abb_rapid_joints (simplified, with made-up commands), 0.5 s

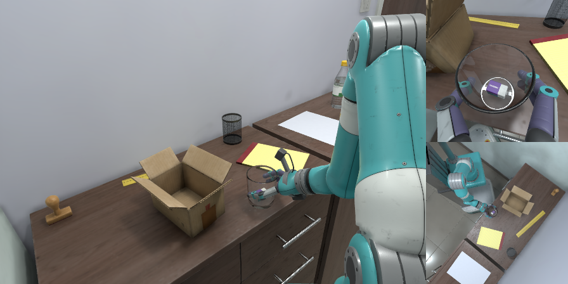R joints 99 37 141 98 69 -106, 179 -366 49, 69 -53 -50, -61 -80 0, 70, tips 0 -43 122, 10 40 123, -10 42 123. Torso joints 513. Camera 249 196 503, 8 -87 -49, -100 -5 -7
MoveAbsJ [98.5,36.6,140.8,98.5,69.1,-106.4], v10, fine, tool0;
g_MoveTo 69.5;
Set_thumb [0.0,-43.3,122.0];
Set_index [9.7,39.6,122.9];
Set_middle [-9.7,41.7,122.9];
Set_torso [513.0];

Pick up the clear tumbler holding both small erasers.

MoveAbsJ [98.9,33.4,141.3,96.9,67.6,-103.1], v30, fine, tool0;
g_MoveTo 50.5;
Set_thumb [0.0,-9.1,115.4];
Set_index [9.7,10.5,117.9];
Set_middle [-9.7,12.9,118.8];
